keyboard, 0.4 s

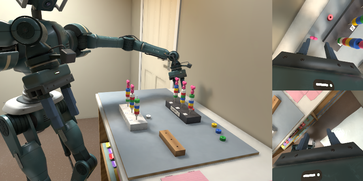R -165 215 441, 33 94 -8, -25 0 -97, 60. L 279 363 1138, 23 93 -28, -76 -1 -64, 49. Base. Camera 460, 1 31 95, 100 -2 0

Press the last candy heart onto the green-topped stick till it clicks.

L> d15 f22 w3 e2
